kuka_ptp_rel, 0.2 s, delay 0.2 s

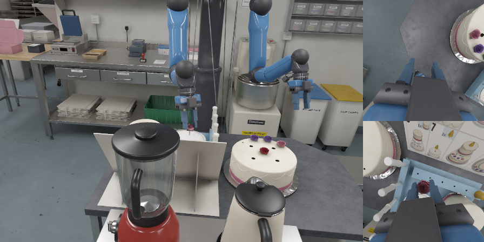R joints -1 20 96 5 -99 -17, 608 -187 185, 29 10 -95, 33 -94 1, 31. L joints 18 4 123 2 -106 -5, 477 341 211, 35 8 -93, 22 -98 0, 46. Torso joints 804. Base. Camera 1598 -309 696, -89 8 -44, 7 100 3

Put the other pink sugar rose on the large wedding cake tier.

R: PTP_REL {A1 -5.62, A2 1.92, A3 -1.82, A4 -1.57, A5 0.06, A6 5.28}
R: GRIP(20.2)
